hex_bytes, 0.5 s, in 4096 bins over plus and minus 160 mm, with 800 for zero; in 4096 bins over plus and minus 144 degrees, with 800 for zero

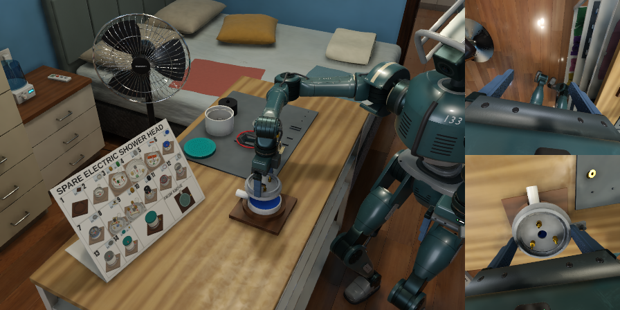R 96 893 1011, 0 100 1, 39 -1 92, 103. L 490 765 639, 0 100 0, -76 0 65, 110. Base. Camera 1802, 0 61 79, 100 0 0

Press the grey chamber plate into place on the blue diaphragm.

7917999127FC80383527C800800800800800800000800800800
